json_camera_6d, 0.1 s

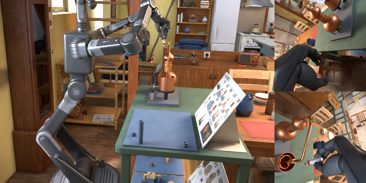R 161 -329 1717, 23 97 11, 62 -23 75, 3, tips 15 37 124, 24 58 126, 6 52 125, -10 43 56, -22 42 51. L 61 -381 2272, 25 87 43, -55 -23 80, 36, tips 15 -21 124, 24 -72 126, 7 -72 126, -10 -40 66, -21 -39 60. Base. Camera 609, 3 -95 -30
{"right": {"position": [0.161, -0.329, 1.717], "rotation": [-0.748, 0.106, 0.656, 0.622, -0.234, 0.747], "gripper": 0.003, "thumb": [0.015, 0.037, 0.124], "index": [0.024, 0.058, 0.126], "middle": [0.006, 0.052, 0.125], "ring": [-0.010, 0.043, 0.056], "little": [-0.022, 0.042, 0.051]}, "left": {"position": [0.061, -0.381, 2.272], "rotation": [-0.796, 0.437, -0.420, -0.551, -0.233, 0.801], "gripper": 0.036, "thumb": [0.015, -0.021, 0.124], "index": [0.024, -0.072, 0.126], "middle": [0.007, -0.072, 0.126], "ring": [-0.010, -0.040, 0.066], "little": [-0.021, -0.039, 0.060]}, "base": [0.000, 0.000, 0.000]}

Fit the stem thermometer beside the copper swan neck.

{"right": {"position": [0.179, -0.359, 1.765], "rotation": [-0.779, 0.125, 0.614, 0.573, -0.254, 0.779], "gripper": 0.000, "thumb": [0.016, 0.048, 0.121], "index": [0.022, 0.049, 0.123], "middle": [0.006, 0.050, 0.124], "ring": [-0.010, 0.043, 0.056], "little": [-0.022, 0.042, 0.051]}, "left": {"position": [0.061, -0.381, 2.272], "rotation": [-0.796, 0.437, -0.419, -0.550, -0.234, 0.801], "gripper": 0.036, "thumb": [0.015, -0.021, 0.124], "index": [0.024, -0.072, 0.126], "middle": [0.007, -0.072, 0.126], "ring": [-0.010, -0.040, 0.066], "little": [-0.021, -0.039, 0.060]}, "base": [0.000, 0.000, 0.000]}
